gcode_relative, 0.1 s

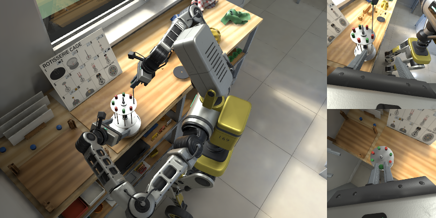R 388 41 364, 46 21 -87, 42 -91 1, 12. L 351 237 312, -10 -81 -57, -99 13 0, 80. Base. Camera -8 722 1276, 19 -55 -81, -91 -42 7

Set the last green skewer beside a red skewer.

T1 G91 G1 X0.1 Y0.2 Z-17.1 A0.0 B0.0 C0.0 S0.4
